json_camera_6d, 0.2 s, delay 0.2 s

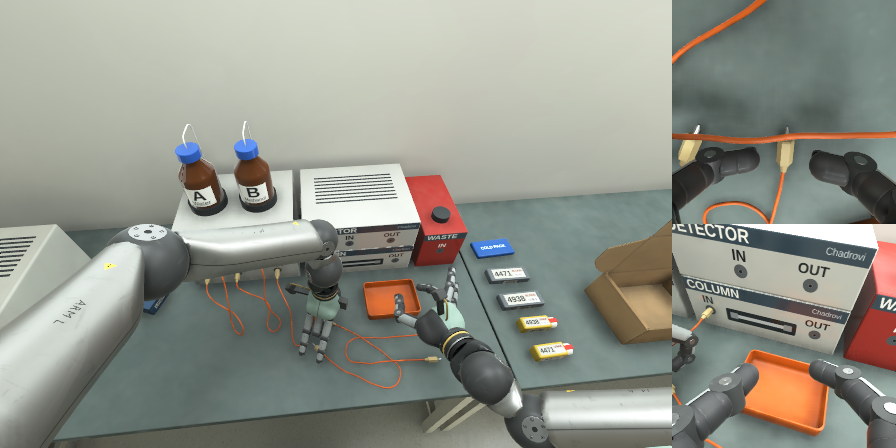R 168 157 709, -30 -37 88, 91 -38 15, 36, tips 0 -28 145, 23 102 129, 0 26 146, -23 103 129. L -26 246 821, 0 67 75, 35 -70 63, 32, tips 0 26 129, 23 -98 133, 0 -24 131, -23 -101 130. Base. Camera 799, 0 -66 -75
{"right": {"position": [0.168, 0.157, 0.709], "rotation": [-0.281, -0.846, -0.453, 0.912, -0.383, 0.150], "gripper": 0.036, "thumb": [0.000, -0.028, 0.145], "index": [0.023, 0.102, 0.129], "middle": [0.000, 0.026, 0.146], "ring": [-0.023, 0.103, 0.129]}, "left": {"position": [-0.026, 0.246, 0.821], "rotation": [-0.938, -0.260, 0.228, 0.345, -0.699, 0.626], "gripper": 0.032, "thumb": [0.000, 0.026, 0.129], "index": [0.023, -0.098, 0.133], "middle": [0.000, -0.024, 0.131], "ring": [-0.023, -0.101, 0.130]}, "base": [0.000, 0.000, 0.000]}

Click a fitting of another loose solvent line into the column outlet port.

{"right": {"position": [0.168, 0.157, 0.709], "rotation": [-0.282, -0.846, -0.453, 0.911, -0.383, 0.149], "gripper": 0.036, "thumb": [0.000, -0.028, 0.145], "index": [0.023, 0.102, 0.130], "middle": [0.000, 0.027, 0.147], "ring": [-0.023, 0.103, 0.129]}, "left": {"position": [-0.025, 0.259, 0.836], "rotation": [-0.939, -0.258, 0.226, 0.344, -0.700, 0.626], "gripper": 0.021, "thumb": [0.000, 0.022, 0.129], "index": [0.023, -0.103, 0.129], "middle": [0.000, -0.016, 0.131], "ring": [-0.023, -0.103, 0.130]}, "base": [0.000, 0.000, 0.000]}
